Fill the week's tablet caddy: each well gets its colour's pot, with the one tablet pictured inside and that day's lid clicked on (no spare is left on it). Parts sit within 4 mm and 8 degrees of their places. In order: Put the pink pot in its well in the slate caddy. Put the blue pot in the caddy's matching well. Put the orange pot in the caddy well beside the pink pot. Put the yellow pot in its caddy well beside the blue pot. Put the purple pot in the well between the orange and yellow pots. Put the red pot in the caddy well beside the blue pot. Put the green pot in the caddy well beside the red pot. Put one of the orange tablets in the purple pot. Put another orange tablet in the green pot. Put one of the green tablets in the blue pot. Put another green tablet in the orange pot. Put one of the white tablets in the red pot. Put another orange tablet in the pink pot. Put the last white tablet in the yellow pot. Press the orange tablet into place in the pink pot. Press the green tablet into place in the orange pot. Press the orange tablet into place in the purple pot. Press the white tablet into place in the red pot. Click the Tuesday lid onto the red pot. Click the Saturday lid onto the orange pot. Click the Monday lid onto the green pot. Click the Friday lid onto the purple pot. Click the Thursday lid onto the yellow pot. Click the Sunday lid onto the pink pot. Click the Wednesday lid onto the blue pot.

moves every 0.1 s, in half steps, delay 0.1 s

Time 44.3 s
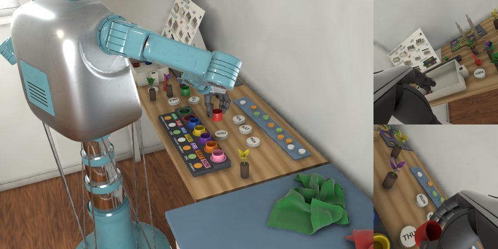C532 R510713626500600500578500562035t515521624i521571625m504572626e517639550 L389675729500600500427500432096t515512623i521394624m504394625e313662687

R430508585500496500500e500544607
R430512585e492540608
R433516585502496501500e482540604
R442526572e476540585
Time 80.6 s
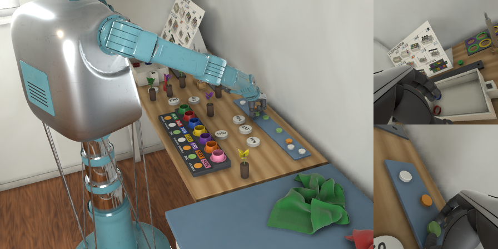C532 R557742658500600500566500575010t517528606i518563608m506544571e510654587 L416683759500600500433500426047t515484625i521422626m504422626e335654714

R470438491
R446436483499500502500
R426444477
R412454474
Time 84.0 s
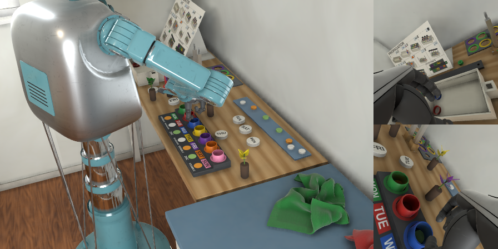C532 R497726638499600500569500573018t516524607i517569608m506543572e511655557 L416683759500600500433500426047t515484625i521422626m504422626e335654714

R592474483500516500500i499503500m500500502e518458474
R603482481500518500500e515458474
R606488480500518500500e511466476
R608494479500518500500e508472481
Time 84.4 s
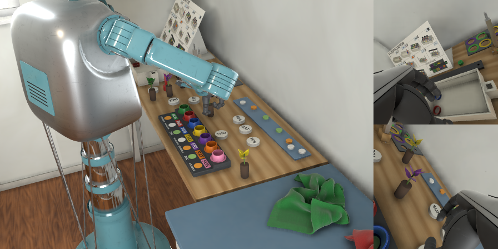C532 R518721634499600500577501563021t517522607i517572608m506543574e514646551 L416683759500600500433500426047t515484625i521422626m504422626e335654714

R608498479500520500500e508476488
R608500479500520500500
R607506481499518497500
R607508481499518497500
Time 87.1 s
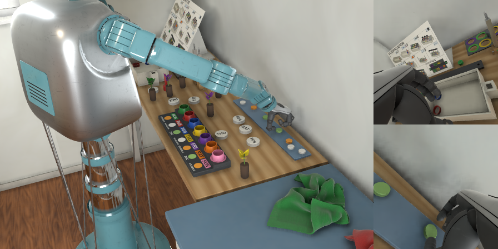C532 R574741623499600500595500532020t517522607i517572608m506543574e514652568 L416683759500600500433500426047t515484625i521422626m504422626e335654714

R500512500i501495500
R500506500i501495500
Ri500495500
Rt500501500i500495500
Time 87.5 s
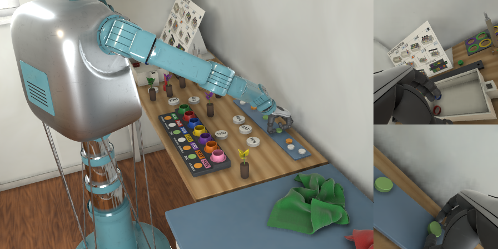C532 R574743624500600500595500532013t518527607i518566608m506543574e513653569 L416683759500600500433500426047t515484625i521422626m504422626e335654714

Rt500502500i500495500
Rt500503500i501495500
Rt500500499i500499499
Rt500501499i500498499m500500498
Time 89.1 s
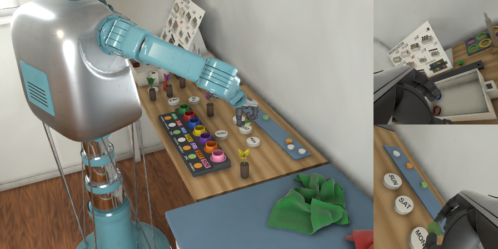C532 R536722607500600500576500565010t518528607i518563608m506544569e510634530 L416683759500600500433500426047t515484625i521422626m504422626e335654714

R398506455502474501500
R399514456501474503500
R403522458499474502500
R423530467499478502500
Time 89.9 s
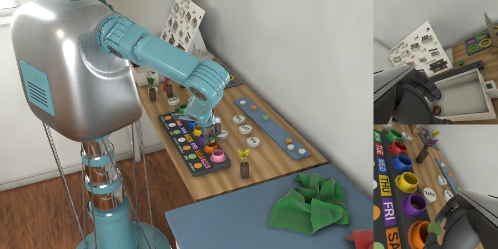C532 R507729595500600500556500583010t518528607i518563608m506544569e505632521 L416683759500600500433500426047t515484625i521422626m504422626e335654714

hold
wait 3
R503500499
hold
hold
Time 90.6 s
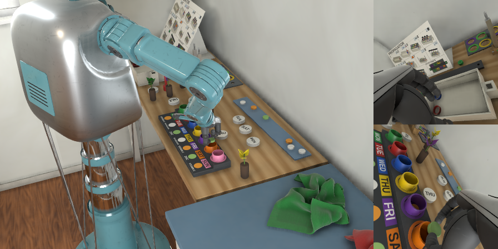C532 R507729595500600500556500583010t518528607i518563608m506544569e505632521 L416683759500600500433500426047t515484625i521422626m504422626e335654714

hold
R498508499
R497514501
R497514501
R500508500t500501499i500497498
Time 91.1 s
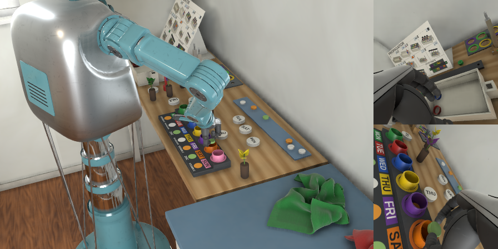C532 R507731595500600500556500583010t518528607i518563608m506544569e505634522 L416683759500600500433500426047t515484625i521422626m504422626e335654714

R500506500t500501500i500499500
Rt500499500i500501500
Rt500498500
Rt500497500i500502500
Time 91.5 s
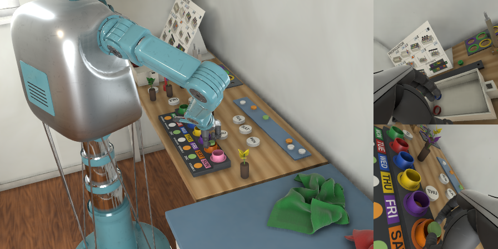C532 R507732595500600500556500583011t518528607i518564609m506544569e505634522 L416683759500600500433500426047t515484625i521422626m504422626e335654714

Rt500497500i500503500
R500496500t499496500i499506500m500500501
R503480499500502500500t499498499i499504499m500500503
R513460499500506500500m500500504
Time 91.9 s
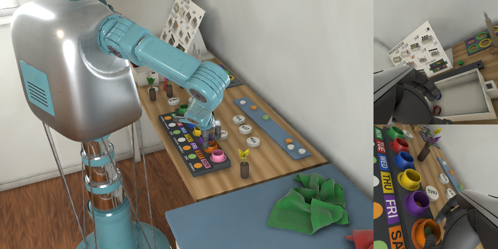C532 R507731595500600500556501583017t517524607i517569609m506543569e505633522 L416683759500600500433500426047t515484625i521422626m504422626e335654714

R539456495500514500500t500501500m500500504
R568464493500522500500t500498500i500502500
R592474490500528500500
R602482489500532500500i500502500
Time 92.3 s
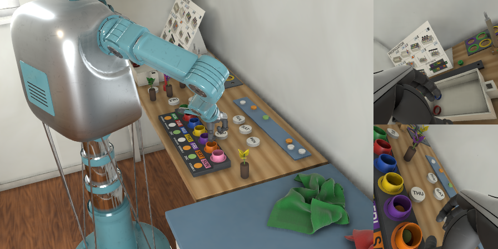C532 R518723594500600500566501575019t517523606i517571608m506543574e504627520 L416683759500600500433500426047t515484625i521422626m504422626e335654714

R607488488501532498500
R607494488501532498500
R607498488500534500500m500500501
R607500488500532500500e518512527
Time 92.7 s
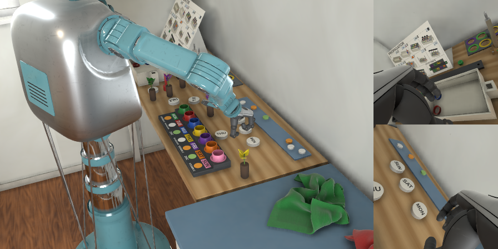C532 R540721591500600500582500557021t517522606i517572608m506543574e506628522 L416683759500600500433500426047t515484625i521422626m504422626e335654714

R607506488498532499500
R607508488498532499500
R604514489498532499500
R604518489501532498500
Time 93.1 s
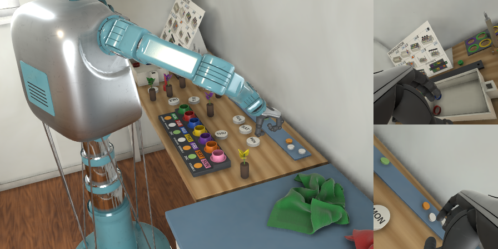C532 R563722588499600500593501536021t517522606i517572608m506543575e511632530 L416683759500600500433500426047t515484625i521422626m504422626e335654714

R602528489501532498500
R593536491499532497500
R568544493498528499500
R541546494498520499500
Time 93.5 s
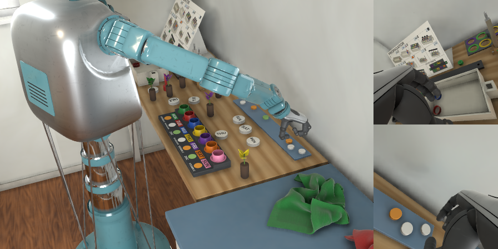C532 R584729586499600501599501513021t517522606i517572608m506543575e515641544 L416683759500600500433500426047t515484625i521422626m504422626e335654714

R518532495498510499500
hold
hold
R500500500
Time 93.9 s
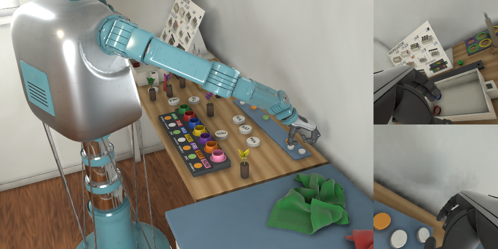C532 R588734586499600500600501506021t517522606i517572608m506543575e515645548 L416683759500600500433500426047t515484625i521422626m504422626e335654714

R500504500
R500518500
R499534502
R501538503
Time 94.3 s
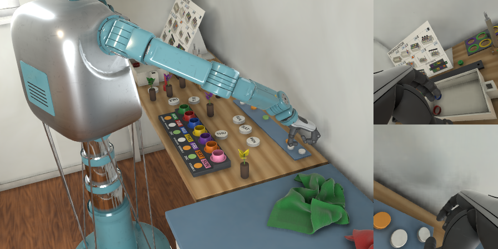C532 R588736585500600500600500506021t517522606i517572608m506543575e514647551 L416683759500600500433500426047t515484625i521422626m504422626e335654714

R500532500t500503500i500497500
R500522500t500505500i500495500
R500514500
Ri501495500
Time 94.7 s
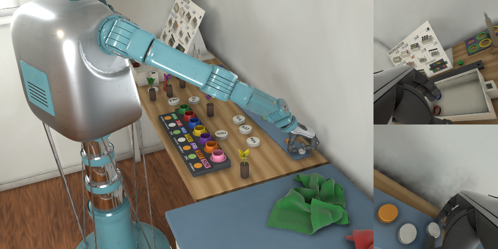C532 R588743586499600500600501506016t517525606i517569608m506543575e513651555 L416683759500600500433500426047t515484625i521422626m504422626e335654714

Ri501495500
Rt501502500i501495500
Rt501502500i501495500
Rt501501500i500499500
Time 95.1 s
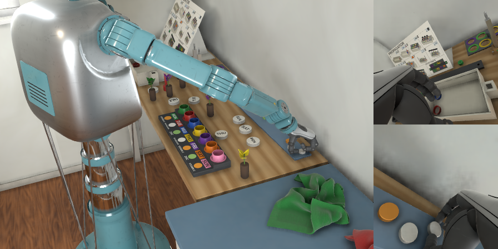C532 R588743586500600500600500506011t517527606i518564608m506543575e513651555 L416683759500600500433500426047t515484625i521422626m504422626e335654714

Rt500500499i500498499m500500498
Rm500500497
R498498499t499502499i500497499m500500497
R492478494500498500500m500500497e505474472
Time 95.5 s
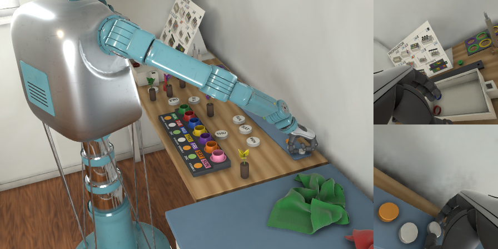C532 R588743586499600500600500506011t518527606i518563608m506543572e513651555 L416683759500600500433500426047t515484625i521422626m504422626e335654714

R479456488500496500500t500502500m500500497
R452446492500492500500
R426446503500486500500
R407452519500484500500
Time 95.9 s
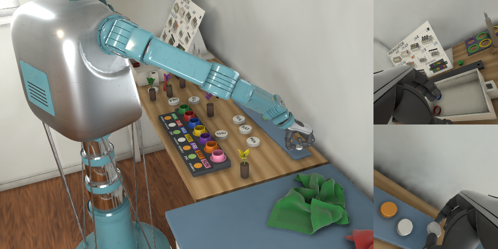C532 R580734584500600500599500511010t517528607i518563608m507544569e513641540 L416683759500600500433500426047t515484625i521422626m504422626e335654714

R398460532500484500500
R397470544502484501500
R399478549501484503500
R399482552501484503500
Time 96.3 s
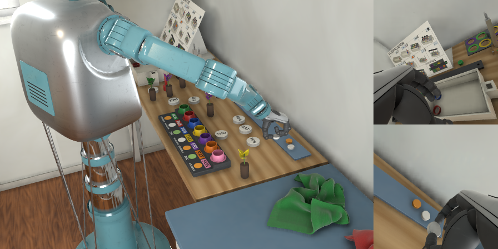C532 R559726592501600500597499523010t518528607i518563608m507543569e510636531 L416683759500600500433500426047t515484625i521422626m504422626e335654714

R400486555499482502500e502500504
R402488559500482500500
R404490563502484501500
R404494563501484503500
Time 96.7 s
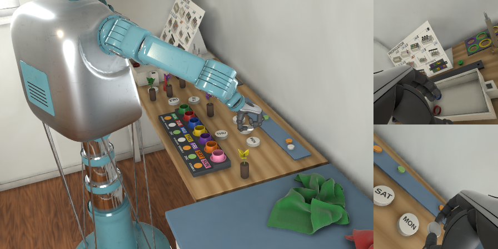C532 R538723604501600500594499534010t518528607i518563608m507543569e511638533 L416683759500600500433500426047t515484625i521422626m504422626e335654714

R404496566499484502500
R406498567500484500500
R408500568500484500500e506542555
R409504569499484502500
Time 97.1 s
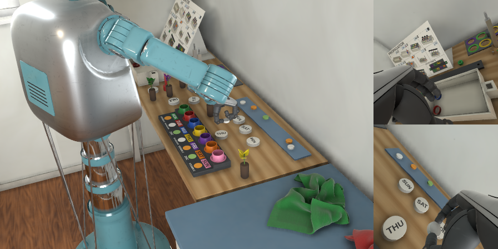C532 R518722618500600500589500545010t518528607i518563608m507543569e512646542 L416683759500600500433500426047t515484625i521422626m504422626e335654714

R413504574500482500500
R415508575500482500500
R417510579500484500500e487548583
R424516584499484502500e482544590
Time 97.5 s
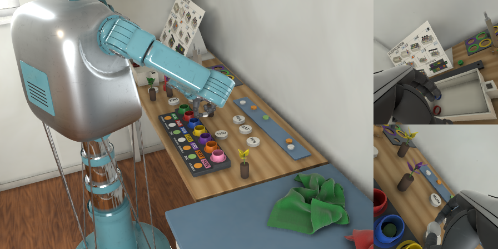C532 R499723634500600500583500556010t518528607i518563608m507543569e510657558 L416683759500600500433500426047t515484625i521422626m504422626e335654714

R437520585502484501500e478540586
R461526575502488501500e479528570
R486526560500490500500
R496516534
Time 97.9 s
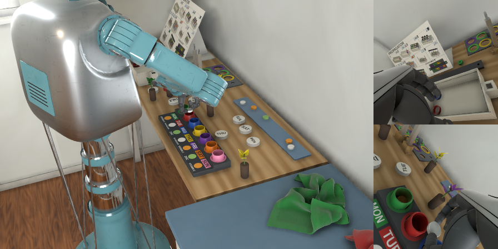C532 R488728651500600500577500564010t518528607i518563608m507543569e506664574 L416683759500600500433500426047t515484625i521422626m504422626e335654714

R500506510
hold
hold
hold
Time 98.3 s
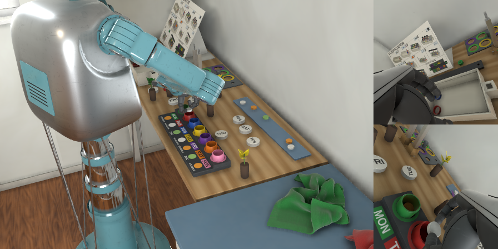C532 R488729653500600500576500565010t518528607i518563608m507543569e505664575 L416683759500600500433500426047t515484625i521422626m504422626e335654714

hold
R500508500
R500514500
R500514500
R499510502t499501499m500500499
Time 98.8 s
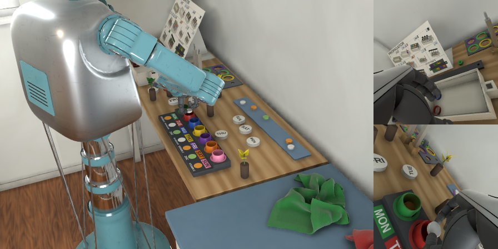C532 R488731653500600500576500565010t518528607i518563608m507543569e505665575 L416683759500600500433500426047t515484625i521422626m504422626e335654714

R499506502i500499500m500500499
Rt500499500i500501500m500500501
Rt500498500m500500501
Rt500497500i500502499
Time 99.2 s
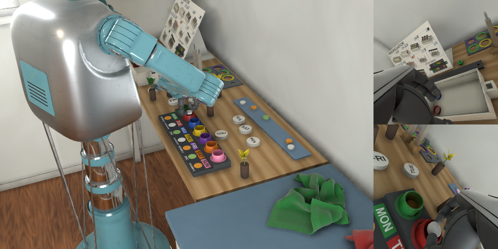C532 R488732654500600500576500565011t517528607i517564609m507543569e504665575 L416683759500600500433500426047t515484625i521422626m504422626e335654714

Rt500497500i500503499
R501498498t500496500i500505500
R498482492t500499500i499504500m500500502
R499464480500502500500m500500504
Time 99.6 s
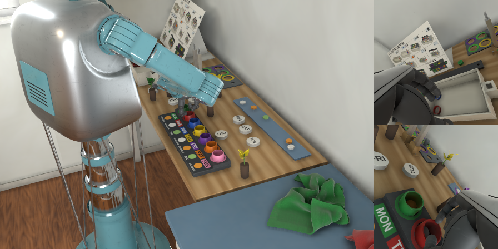C532 R488732653500600500576500565017t517524607i518568608m507543569e505665574 L416683759500600500433500426047t515484625i521422626m504422626e335654714

R512462457500506500500
R531468437500510500500t500498500i500503500m500500503e524472444
R553476425500514500500e527462429
R573480424500514500500e524454419
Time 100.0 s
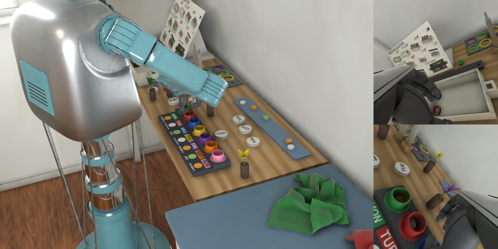C532 R492724643500600500579500561019t517523607i517571608m507543574e509659563 L416683759500600500433500426047t515484625i521422626m504422626e335654714

R584486427500514500500e519450419
R588490432500516500500
R592494437500516500500
R595496439500514500500
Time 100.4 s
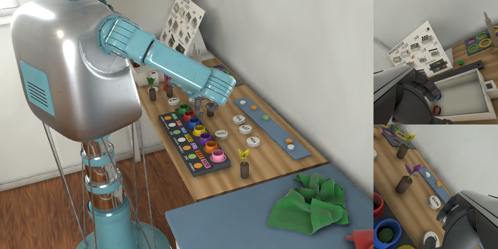C532 R510721628500600501586500552021t517522607i517572608m507543574e512649547 L416683759500600500433500426047t515484625i521422626m504422626e335654714

R598500441498514499500
R599502444498514499500
R601504448500514500500e500466471
R601506451500516500500e502470479
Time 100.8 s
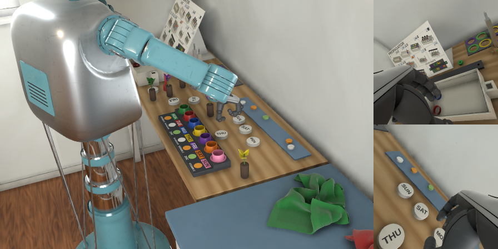C532 R531721615500600500590500543021t517522607i517572608m507543574e512641537 L416683759500600500433500426047t515484625i521422626m504422626e335654714

R602508453500516500500e502480489
R603512456500514500500
R606516461500514500500
R606520466500516500500
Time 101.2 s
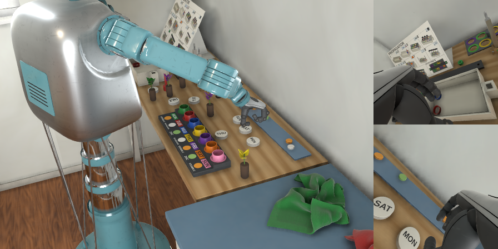C532 R553724605499600500595501533021t517522607i517572608m507543574e513638537 L416683759500600500433500426047t515484625i521422626m504422626e335654714

R605526477501516498500
R599534490499514497500
R576540506498512499500
R551538518498508499500
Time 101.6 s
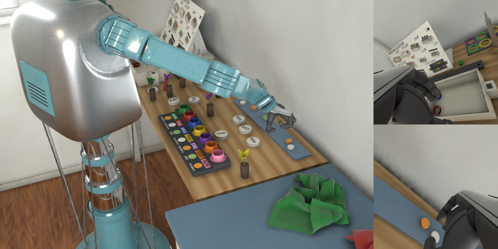C532 R575730601499600500598501522021t517522607i517572608m507543574e515644547 L416683759500600500433500426047t515484625i521422626m504422626e335654714

R526524515
R508508506501502498500
hold
hold
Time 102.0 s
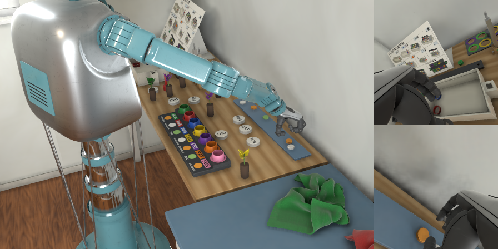C532 R580734603500600500598500519021t517522607i517572608m507543574e515646552 L416683759500600500433500426047t515484625i521422626m504422626e335654714

R499518502
R499536502
R499540502
R500532500t500503500i500497500e498514525
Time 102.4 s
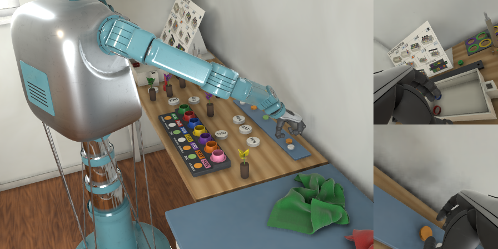C532 R580739604500600500598500519021t517522607i517572608m507543574e514650555 L416683759500600500433500426047t515484625i521422626m504422626e335654714

R500522500t500505500i500495500
R502512501i500495500
R500508500i501495500
Rt500502500i501495500
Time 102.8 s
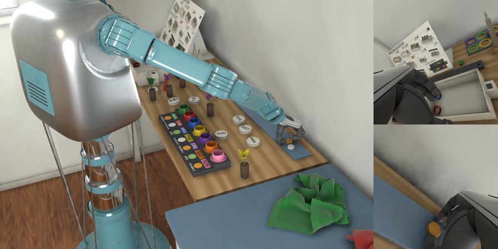C532 R580743604500600501598500519014t517526607i517567608m507543574e513651558 L416683759500600500433500426047t515484625i521422626m504422626e335654714

Ri501495500
Rt500502500i500495500
Rt500499500i500499500
Rt500501499i500499499m500500499
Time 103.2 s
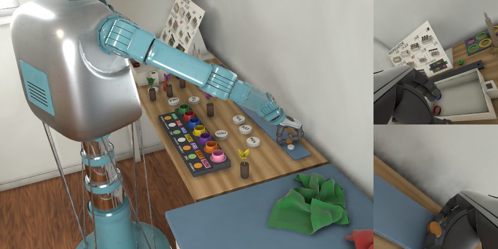C532 R580743604500600500598500519011t517527607i518563608m507543574e513651558 L416683759500600500433500426047t515484625i521422626m504422626e335654714

Rm500500497
R498496499t500503499i500497499
R497474498500496500500m500500497
R491448496500492500500m500500497
R468436490500488500500t500501499
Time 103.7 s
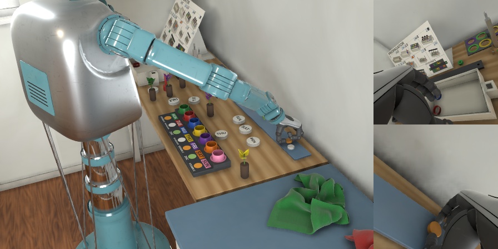C532 R579739603500600500598500521010t517528607i518564608m507543571e514648553 L416683759500600500433500426047t515484625i521422626m504422626e335654714

R443436481500484500500
R420444472500482500500
R406456467499480502500
R398470465501478503500
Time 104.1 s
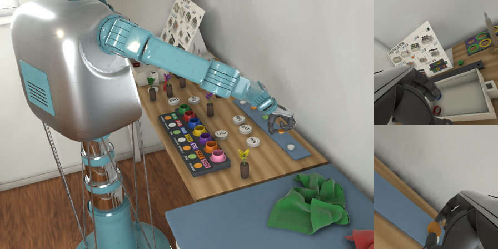C532 R566727599501600500595499532010t517528606i518564608m507543569e512637535 L416683759500600500433500426047t515484625i521422626m504422626e335654714

R397480463501478503500
R395486462502480501500
R395492462500480500500
R394500464499480502500
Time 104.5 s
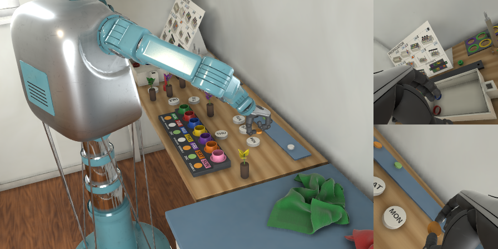C532 R544722591501600500589499546010t517528606i518564608m507543569e506628522 L416683759500600500433500426047t515484625i521422626m504422626e335654714

R394506464501478503500
R395514462501478503500
R403522465499480502500
R424530473499484502500
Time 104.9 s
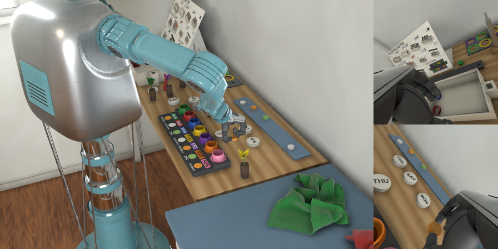C532 R521724583500600500580500560010t517528606i518564608m507543569e502624517 L416683759500600500433500426047t515484625i521422626m504422626e335654714

R449534482500488500500
R474524492500492500500
R492510497
hold
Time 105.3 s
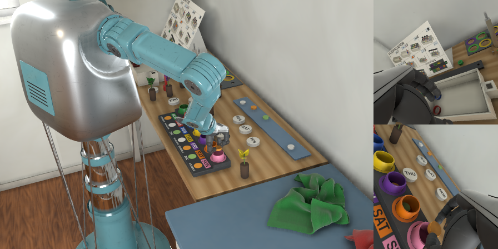C532 R512729580500600500575500566010t517528606i518564608m507543569e502626517 L416683759500600500433500426047t515484625i521422626m504422626e335654714

hold
R500506500
R500514500
R498514499
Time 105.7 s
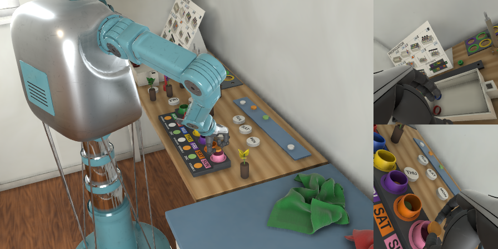C532 R512731580500600500575500566010t517528606i518564608m507543569e502627517 L416683759500600500433500426047t515484625i521422626m504422626e335654714

R500510500t500501500
Rt500501500i500499500
R500502500t500499500i500501500
R500502500t500498500i500502500
